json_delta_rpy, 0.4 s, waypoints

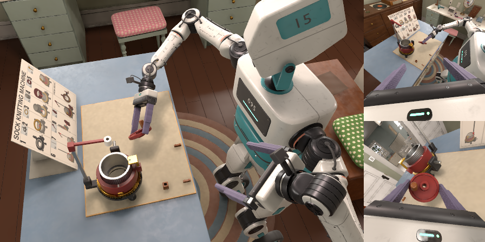R 499 -211 106, 47 78 -42, 35 -60 -72, 98. L 337 228 430, 22 -73 -64, -86 -45 22, 128. Base. Camera 612 559 1161, -22 -57 -79, -93 38 -2

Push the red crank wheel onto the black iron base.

{"right": {"position": {"x": 51.9, "y": -38.2, "z": -7.2}, "rotation": {"roll": 17.9, "pitch": 12.4, "yaw": -11.8}, "grip": 0.69}, "left": {"position": {"x": 0.1, "y": 0.3, "z": 0.1}}}
